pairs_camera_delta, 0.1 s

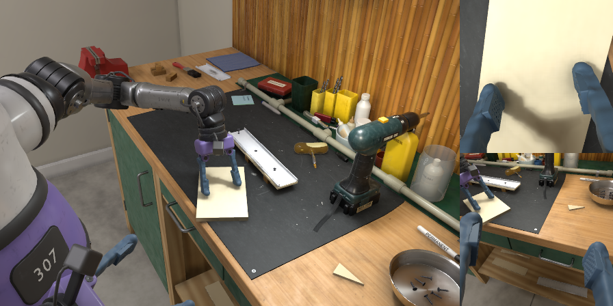R -96 158 515, 58 -17 80, 69 62 -37, 100. L -22 78 1006, 15 95 26, -90 24 -36, 70. Camera 1513, 0 -83 -55

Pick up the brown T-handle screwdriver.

R: position x=+0 y=+0 z=+0 | L: position x=+0 y=+6 z=+4 rotation rx=+0.0 ry=-0.1 rz=+0.0
